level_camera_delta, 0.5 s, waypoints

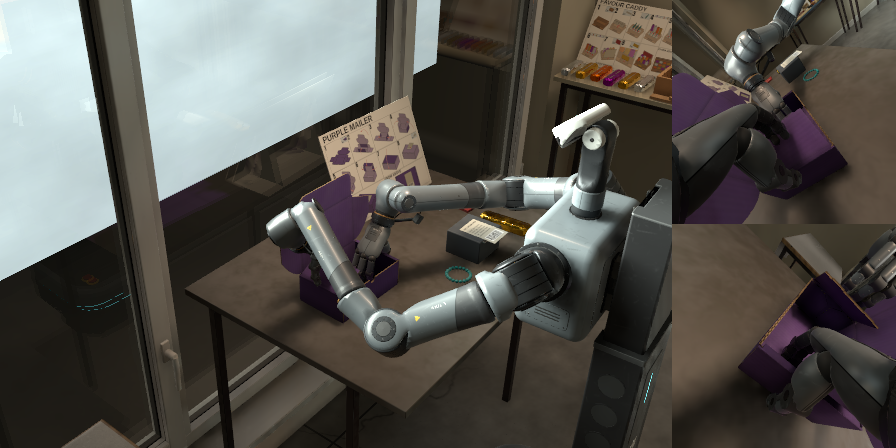R 106 1240 1758, 6 99 11, -63 12 -77, 51, tips 17 13 123, 27 80 125, 6 81 124, -16 81 121. L -26 1141 1613, 7 99 8, -65 10 -75, 51, tips 17 -12 124, 26 -79 124, 6 -81 124, -16 -81 121. Camera 1263, 0 53 85, 100 0 0

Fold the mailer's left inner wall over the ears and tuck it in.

R498522502504501497512t500500500i502523498m500500500r500500500 L500570506486500512501t500500500i501498500m500500500r500501500
